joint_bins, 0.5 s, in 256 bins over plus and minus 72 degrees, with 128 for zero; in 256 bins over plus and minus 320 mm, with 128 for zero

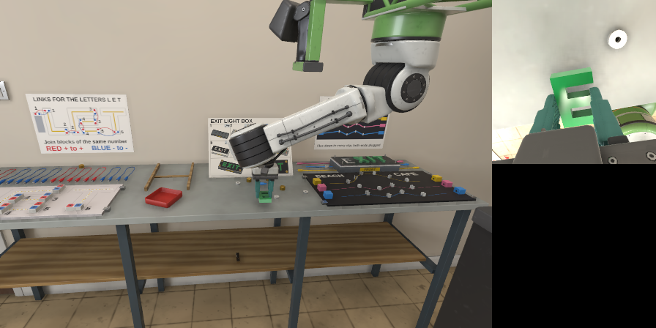R joints -98 69 107 104 -65 -80 -10, 626 251 50, 0 0 -100, -3 -100 0, 40. Torso joints 548. Base. Camera -299 434 537, 93 -11 -36, -11 -99 2

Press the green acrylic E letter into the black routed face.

139 132 117 135 121 117 115 2 128 128 128 128
